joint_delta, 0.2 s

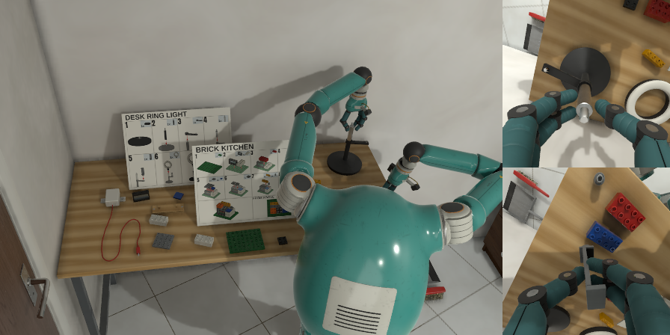R joints 94 61 -62 132 86 -84 -58, 379 -81 109, 9 18 -98, -86 51 2, 0, tips 0 -8 145, 12 8 146, -12 8 146. L joints 119 34 -77 47 98 -98 -12, 636 86 201, -1 0 -100, -62 79 0, 21, tips 0 19 145, 12 -19 147, -12 -19 147. Torso joints 421. Base. Camera -1043 156 1416, 73 15 -67, 22 -97 3

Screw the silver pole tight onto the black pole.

R498499499499499501499500t500526484i500475486m500476486 L505499486500512505770501t500500500i500500500m500500500 B500500500
